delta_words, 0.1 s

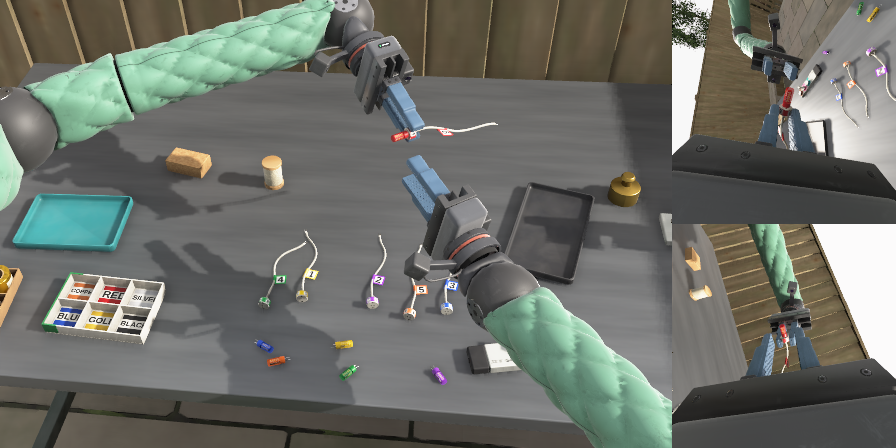R 77 680 782, -46 -22 86, 12 -97 -19, 30. L 79 669 870, 43 35 -83, -18 94 30, 16. Camera 894, -3 70 71, 100 4 0

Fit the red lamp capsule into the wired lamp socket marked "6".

R right 14 up 5 near 40 tipnear 10 tipright 5 L right 20 down 5 near 5 tipaway 4 ccw 1 tipleft 6 close 16
